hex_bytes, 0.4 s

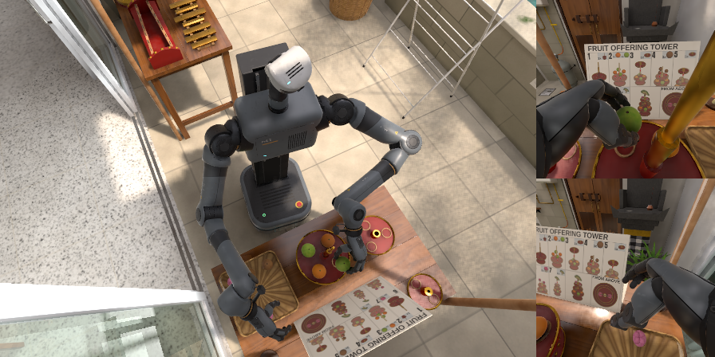R 17 1114 -73, 53 82 20, 36 0 -93, 65, tips 16 6 124, 27 87 125, 6 88 124, -13 41 66. L 254 1141 105, -39 83 -40, -70 1 72, 48, tips 17 -13 123, 26 -77 125, 6 -77 125, -13 -42 57. Base. Camera 1335, -2 93 37, 100 3 0

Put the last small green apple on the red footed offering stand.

8008008008008008004FE8008008008008008008008008008008008006B788A87585A831760A85800800800800800800800800800800800800800800800
